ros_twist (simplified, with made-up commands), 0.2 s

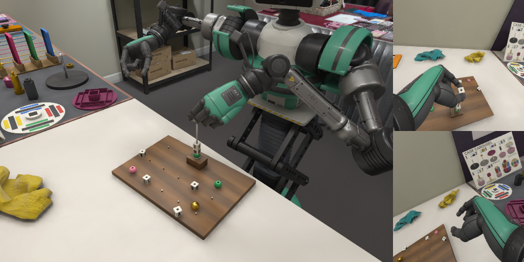R 492 -227 216, 54 61 -57, 75 -66 1, 18, tips 15 24 124, 15 70 125, 7 43 75, -10 40 66, -21 39 60. L 504 35 185, 9 -68 -73, -99 -12 -1, 5, tips 15 -31 124, 16 -57 126, 7 -44 63, -10 -41 57, -22 -41 51. Camera 932 464 557, -58 -58 -57, -70 71 0

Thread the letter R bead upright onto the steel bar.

right_twist: {linear: {x: 0.000, y: 0.000, z: 0.000}, angular: {x: 0.00, y: 0.00, z: 0.00}}
right_gripper: {position: 0.018}
right_thumb: {thumb_x: 0.000, thumb_y: 0.000, thumb_z: 0.000}
right_index: {index_x: 0.000, index_y: 0.000, index_z: 0.000}
right_middle: {middle_x: 0.000, middle_y: 0.000, middle_z: 0.000}
right_ring: {ring_x: 0.000, ring_y: 0.000, ring_z: 0.000}
right_little: {little_x: 0.000, little_y: 0.000, little_z: 0.000}
left_twist: {linear: {x: -0.044, y: 0.000, z: -0.006}, angular: {x: -0.01, y: -0.01, z: 0.07}}
left_gripper: {position: 0.000}
left_thumb: {thumb_x: 0.000, thumb_y: 0.000, thumb_z: 0.000}
left_index: {index_x: 0.000, index_y: 0.000, index_z: 0.000}
left_middle: {middle_x: 0.000, middle_y: 0.000, middle_z: 0.000}
left_ring: {ring_x: 0.000, ring_y: 0.000, ring_z: 0.000}
left_little: {little_x: -0.002, little_y: -0.006, little_z: 0.000}
